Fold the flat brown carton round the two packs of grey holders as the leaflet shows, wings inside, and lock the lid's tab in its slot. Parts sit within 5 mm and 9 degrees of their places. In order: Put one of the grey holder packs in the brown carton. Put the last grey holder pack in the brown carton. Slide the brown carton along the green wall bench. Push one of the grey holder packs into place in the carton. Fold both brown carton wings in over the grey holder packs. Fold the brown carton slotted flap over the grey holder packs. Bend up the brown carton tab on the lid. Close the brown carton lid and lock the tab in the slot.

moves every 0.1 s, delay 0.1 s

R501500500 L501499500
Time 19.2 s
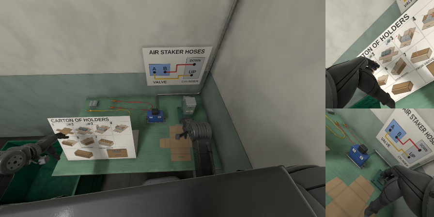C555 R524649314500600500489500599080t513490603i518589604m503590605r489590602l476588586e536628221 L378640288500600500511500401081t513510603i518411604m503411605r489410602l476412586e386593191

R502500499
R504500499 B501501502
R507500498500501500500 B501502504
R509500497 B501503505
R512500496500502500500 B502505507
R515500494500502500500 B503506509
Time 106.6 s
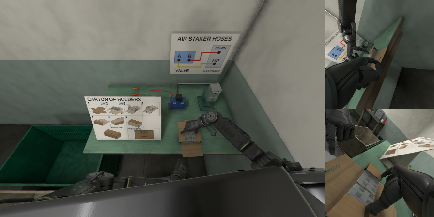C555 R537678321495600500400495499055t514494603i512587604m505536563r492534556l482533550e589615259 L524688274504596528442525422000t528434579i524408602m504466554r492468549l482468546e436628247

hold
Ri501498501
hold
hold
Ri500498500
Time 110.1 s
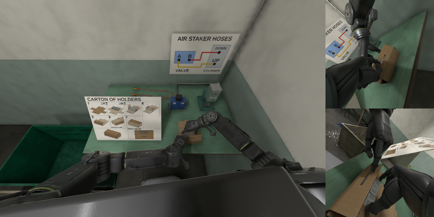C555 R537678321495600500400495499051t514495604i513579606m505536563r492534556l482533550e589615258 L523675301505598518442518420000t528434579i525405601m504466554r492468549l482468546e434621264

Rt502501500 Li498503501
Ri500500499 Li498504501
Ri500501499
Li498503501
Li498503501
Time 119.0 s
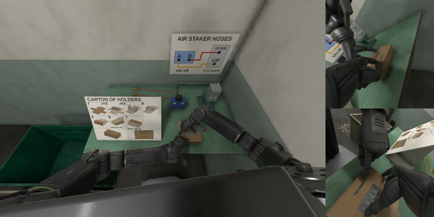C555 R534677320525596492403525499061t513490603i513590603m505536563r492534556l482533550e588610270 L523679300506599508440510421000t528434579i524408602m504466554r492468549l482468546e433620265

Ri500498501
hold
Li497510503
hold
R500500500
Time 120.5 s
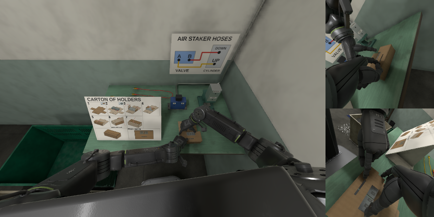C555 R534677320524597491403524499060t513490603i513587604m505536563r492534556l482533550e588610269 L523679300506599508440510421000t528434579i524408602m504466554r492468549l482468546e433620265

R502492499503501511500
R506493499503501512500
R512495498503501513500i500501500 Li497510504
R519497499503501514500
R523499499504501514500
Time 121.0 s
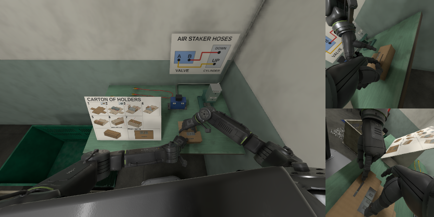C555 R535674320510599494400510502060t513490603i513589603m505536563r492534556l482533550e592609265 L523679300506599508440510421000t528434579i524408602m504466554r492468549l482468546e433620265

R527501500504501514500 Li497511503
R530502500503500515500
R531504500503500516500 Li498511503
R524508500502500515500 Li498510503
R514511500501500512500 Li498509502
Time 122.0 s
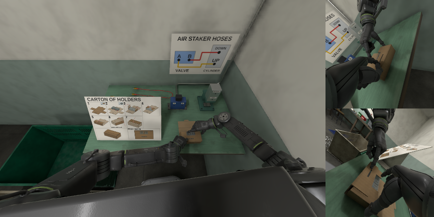C555 R547678320477597501403477502060t513490603i513589604m505536563r492534556l482533550e595610257 L523679300506599508440510421000t528434579i524408602m504466554r492468549l482468546e433620265

R493500499 Li498509503
hold
hold
hold
Rt501503501
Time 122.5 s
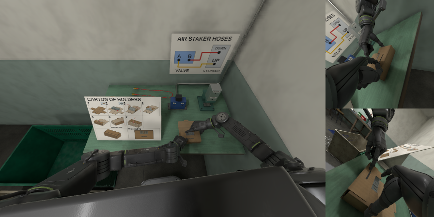C555 R545678320477597501403477502062t512488602i513589604m505536563r492534556l482533550e594610258 L523679300506599508440510421000t528434579i524408602m504466554r492468549l482468546e433620265

hold
hold
Rt501504501 Li499508502
Rt500504501
hold
R499499499
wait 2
Rt501503500 Li500508503
Rt501504500
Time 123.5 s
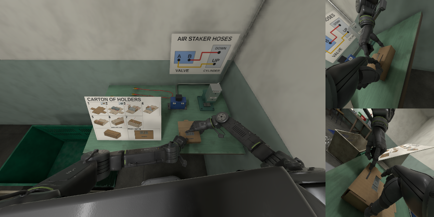C555 R545678320477597501403477502060t512490603i513589604m505536563r492534556l482533550e594610258 L523679300507599508440511421000t528434579i524409602m504466554r492468549l482468546e433620265

Li500507503
Li500507502
hold
Li500506502
hold
hold
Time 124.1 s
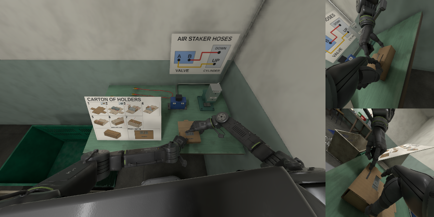C555 R545678320477597501403477502058t513492603i513589604m505536563r492534556l482533550e594610258 L523679300507599508440511421000t528434579i524408602m504466554r492468549l482468546e433620265

hold
Li500506502
Li500506501
hold
hold
hold
Li499507502
hold
Li499508503
hold
hold
Li500506502
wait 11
Li500505503
hold
hold
hold
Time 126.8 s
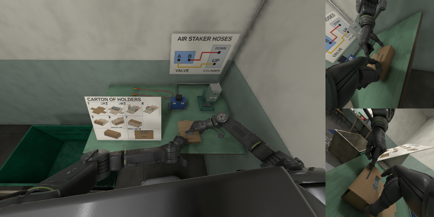C555 R545678320477597501403477502058t513492603i513589604m505536563r492534556l482533550e594610258 L523679300507599508440511421000t528434579i524408603m504466554r492468549l482468546e433620265

hold
Li499506502
Li499505501
Li499506501
Li500504501
Li500505501
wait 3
Li500506502
hold
hold
Li499507502
hold
hold
Li499508503
hold
hold
Li500507503
hold
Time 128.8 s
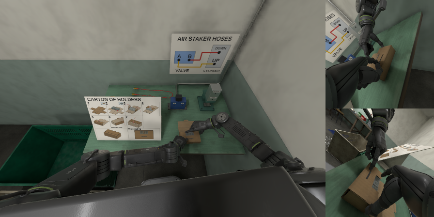C555 R545678320477597501403477502058t513492603i513589604m505536563r492534556l482533550e594610258 L523679300506599508440510421000t528434579i524408602m504466554r492468549l482468546e433620265

hold
hold
Li500506502
hold
hold
hold
Li500505501
hold
Li499506502
hold
hold
hold
hold
hold
hold
hold
hold
Li500507502
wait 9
R498499499
R497499499
R496499499
hold
hold
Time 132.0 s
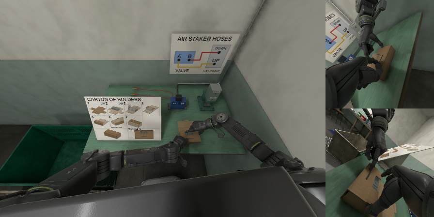C555 R544678320477597501403477502058t513492603i513589604m505536563r492534556l482533550e594610258 L523679300506599508440510421000t528434579i524408602m504466554r492468549l482468546e433620265

R498500499
Li499507503
hold
hold
hold
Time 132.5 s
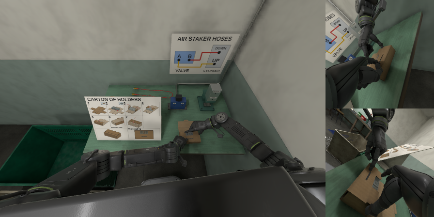C555 R544678320477597501403477502057t513492603i513589604m505536563r492534556l482533550e594611258 L523679300506599508440510421000t528434579i524408602m504466554r492468549l482468546e433620265

Li500506502
hold
hold
hold
Li500505502
Li500505501
hold
hold
Li499506502
hold
hold
hold
Li499507502
hold
Li500507503
Li499508503
Li500507503
hold
hold
hold
hold
hold
Li499506502
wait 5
Li500506501
Rt501501500
hold
Li500507502
hold
Li499508502
Li499508503
hold
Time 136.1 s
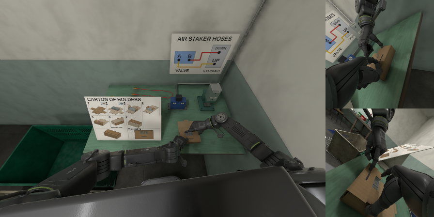C555 R544678320477597501403477502057t513493603i513589604m505536563r492534556l482533550e594611258 L523679300506599508440510421000t528434579i524408602m504466554r492468549l482468546e433620265

hold
hold
Rt501501500 Li499507503
hold
hold
hold
Li500506502
Rt502501500
hold
hold
hold
hold
hold
hold
Li500506501
hold
hold
Rt500501500 Li499507502
Li499506502
hold
hold
Li499506503
hold
Li499507503
hold
hold
hold
Li500507502
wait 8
R500498499
R502496500
R505492500t499505503i499493501 Li499507502
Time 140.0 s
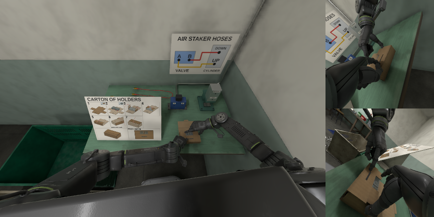C555 R544678320477597501403477502057t514493602i513589604m505536563r492534556l482533550e594611258 L523679300506599508440510421000t528434579i524408602m504466554r492468549l482468546e433620265

R506485504t499509503i500491503
R504479509500501499500t499515501i500486503m500500498r500500498l500500498
R497481516500506497500t499502497i500498499m499500500r500501500l501500500
R491487521499511495500t499501493i500495491r500500501
R487493525499516493500t500505487i500494486m500500501r500500501l500500501
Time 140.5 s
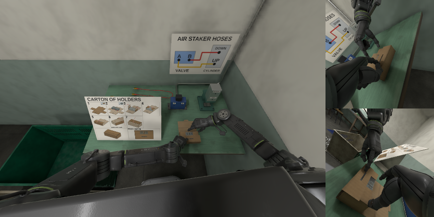C555 R545672323478598501402478504039t513505604i513576607m505537562r492534555l482533549e596608258 L523679300506599508440510421000t528434579i524408602m504466554r492468549l482468546e433620265

R486496527499518492500t500509489i500492488
R488499529499518492500t501510493i501491493
R490501529499518491500t501509498i501490498
R494503530499518491500t501506499i501495499
R497506529498518491500i500495500
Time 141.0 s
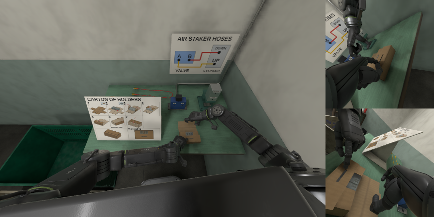C555 R541671334490599502404490527023t514515591i513563592m505536562r492534556l482533550e593609263 L523679300506599508440510421000t528434579i524408602m504466554r492468549l482468546e433620265

R500510528497518492500 Li499507503
R502514526497518492500
R502519522497518492500t500501500i500499500
R501523517496518492500t500502500
R500525512496517493500t500501500i501497499
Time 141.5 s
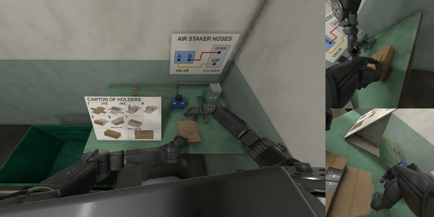C555 R542676346501600498414502551017t514518590i514559592m505536562r492534556l482533550e587611270 L523679300506599508440510421000t528434579i524408602m504466554r492468549l482468546e433620265

R499524507496516493500t500507498i501491497m500500498r500500498l500500498 Li500506502
R499521503497513494500t500501500i500501500m500501500r500500499l501500500
R499517500498510496500i499503501m500500501l500500501
R499510499m500500501r500500501l500500501
R500505499499503499500
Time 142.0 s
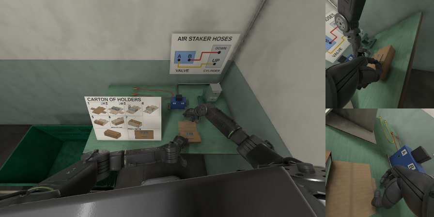C555 R542685349509599491427512567013t514522590i514557591m505537562r492534555l482533550e580613273 L523679300506599508440510421000t528434579i524408602m504466554r492468549l482468546e433620265

Li499505501
hold
Li499506502
hold
R499502499501500500500
R500507499 Li499507502
R500509498501500501500 L499503500
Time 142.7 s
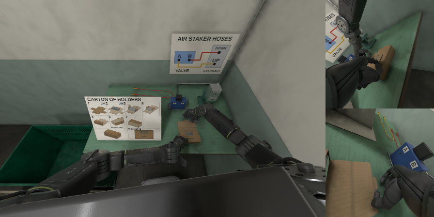C555 R542687349509599490429513569014t514521590i514558592m505537562r492534555l482533550e579614273 L523679300506599508440510421000t528434579i524407602m504466554r492468549l482468546e433620265

R500507496
R500503495
R500501494 L498503500
R500500494503500502500i500501500
R500499496506500506500
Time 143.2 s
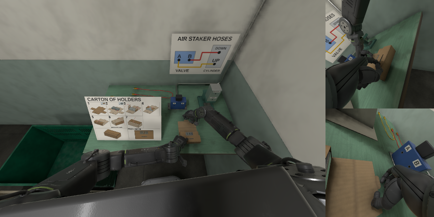C555 R542689348508599491429512569014t514521590i514558591m505537562r492534555l482533550e579615272 L523679300506599508440510421000t528434579i524408602m504466554r492468549l482468546e433620265

R500498496510500510500
R500498495512500513500i500499500 Li498506502
R500497494513500514500
R500498493512500512500i500498500
R500498492510500510500
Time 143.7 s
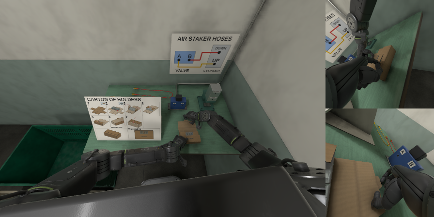C555 R542689347495600504429494570015t514521590i514560592m505537562r492534555l482533550e582616266 L523679300506599508440510421000t528434579i525409602m504466554r492468549l482468546e433620265

R500499491507500507500i501496499
R499500490i501495498e506501490
R499500491501500501500i501494498e506498495
R499501491497500497500i501494497
R499502493495500494500i501493497
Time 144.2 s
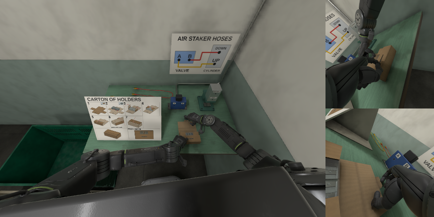C555 R542688345486598514430481569016t514521590i514561593m505537562r492534555l482533550e584617261 L523679300506599508440510421000t528434579i524409602m504466554r492468549l482468546e433620265

R499503494494500493500 Li498506503
R500502496495500495500
R500498499498500498500 Li498505502
R500493505502500502500i500498500 L499504499i498506502
R499490508503503503500t501502500i500500501
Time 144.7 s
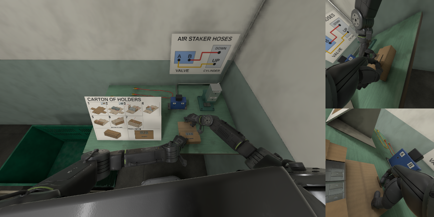C555 R542689343493599507429490570012t514521590i515555590m505537562r492534555l482533550e585615262 L523679301506599508440510421000t528434579i524408603m504466554r492468549l482468546e433620266

R497492507501509501500t501505499i501496500m500500499r500500499l500500499 Li498504502
R495495505498515499500t501511496i502491497m500500497r500500497l500500498 Li499504501
R494497504497519497500t501515494i502486494l501500498 Li499506502
R494497505496520496500t500498501i499504502m500500501r500500501l500500501
R495497505495521496500 Li500504501
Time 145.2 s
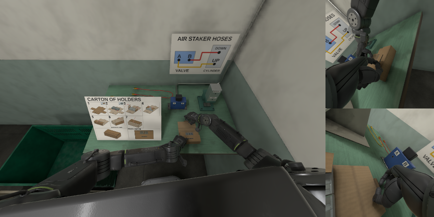C555 R541686346493599508440489579000t515531587i516546587m505537560r492534553l482533549e584617261 L523679301506599508440510421000t528434579i523408602m504466554r492468549l482468546e433620266

R495497505495521496500
R495498504494521497500m500500501
R496498503495517497500 Li500505501
R498498502497511498500
hold
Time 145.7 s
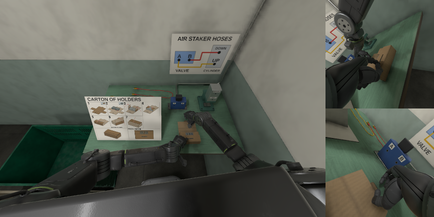C555 R539685347499600501464498593008t515524590i515555592m505536562r492534555l482533550e575622259 L523679301506599508440510421000t528434579i524407602m504466554r492468549l482468546e433620265

Li499506502
Li499505502
hold
R499501499
R499505498 Li499507503
R499509496
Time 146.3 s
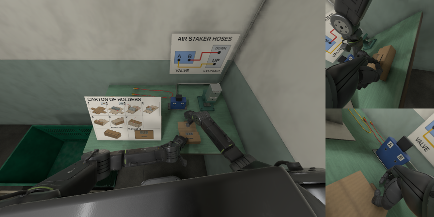C555 R539685348500600500468500595009t515524590i515555592m505536562r492534555l482533550e573623258 L523679301506599508440510421000t528434579i524407601m504466554r492468549l482468546e433620265

R499510496 Li499506503
R499508497
R499505499
Li500507502
hold
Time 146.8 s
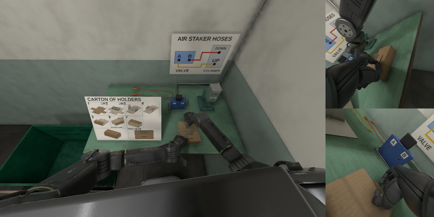C555 R539689347500600500468500595009t515524590i515555592m505536562r492534555l482533550e572624258 L523679301506599508440510421000t528434579i524408603m504466554r492468549l482468546e433620266

Rt500502500i500497500
Rt500505500i500495500 Li500505501
hold
Ri501495500
Ri501495500
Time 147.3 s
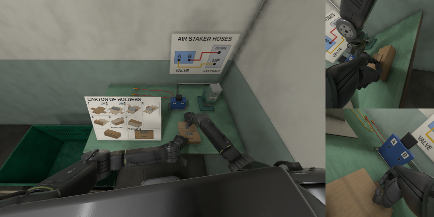C555 R539689347500600500468500595002t515528590i515550592m505536562r492534555l482533550e572624258 L523679301506599508440510421000t528434579i524408602m504466554r492468549l482468546e433620265

Ri501495500 Li499506502
Rt500502501i501495500
Rt500503501i500501500
Rt499504500
Rt500505500
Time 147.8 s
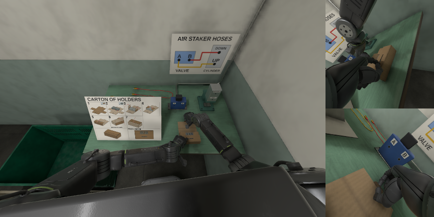C555 R539689347500600500468500595000t515531591i516546592m505536562r492534555l482533550e572624258 L523679301506599508440510421000t528434579i524408602m504466554r492468549l482468546e433620265

Rt500505500
Rt500501499i500497499
Rt501503497i501494497m500500498r500500499l501500498
Rt501506495i501492496m500500497r500500497
R500498500t501506496i501495497l501500498
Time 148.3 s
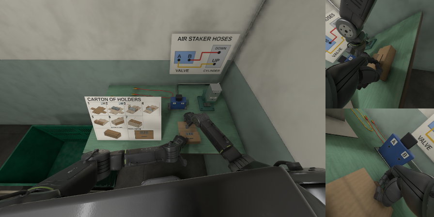C555 R539689347500600500468500595000t515533591i516545591m505537561r492534555l482533549e572624258 L523679301506599508440510421000t528434579i524408602m504466554r492468549l482468546e433620266

R500494499501500500500t500504497i500498499m500500497r500500498l500500498
R500488498502500501500t500503498i500499500r500500498l500500498 Li499506503
R500480496504500501500m500500497r500500498l500500498
R500473493506500502500r500501498
R500469489507500502500i500498499l500501499 Li500505502
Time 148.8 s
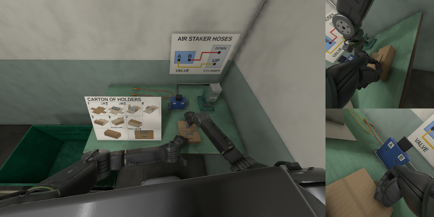C555 R539685346499600503468497595000t515533590i516545592m505537557r492534551l482533546e573624256 L523679301506599508440510421000t528434579i524408602m504466554r492468549l482468546e433620265

R500469485507499503500t500504498
R500473484506500502500i501497498r499501499l500501499
R500478484505500502500
R500485489t500501500i500499500r501500500
Rt500499500i500501500r501499501l500499501
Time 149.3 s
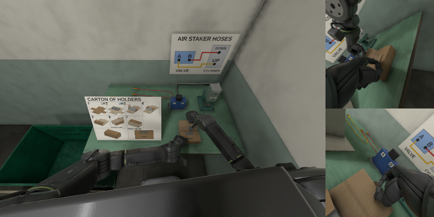C555 R539674341496599512469487594000t515533590i516545592m505537556r491535549l482534545e578623247 L523679301506599508440510421000t528434579i524408602m504466554r492468549l482468546e433620266

Rt500498500
Rt500498500i500502500
Rt500497500i499504500m500500501 Li500506501
Rt500491501i499509500m500500503r499500502l500500501
Rt499490501i498510500m500500505r499500503l500500503 Li499505501
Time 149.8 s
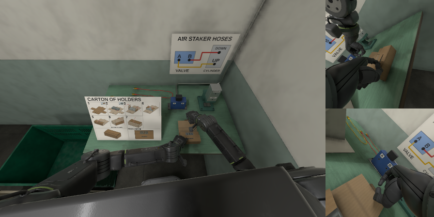C555 R539672340496599513469487594001t515530591i515549592m505537557r492534550l482533546e579623246 L523679301506599508440510421000t528434579i524407602m504466554r492468549l482468546e433620266

Rr499500503 Li499507501
Rt499497499m500500503r500500503l501499502
Rt500499499l500500501 Li499508502
Rl500500501
Rr500500501l500500501
Li499508503
hold
Li499509503
Li499508503
hold
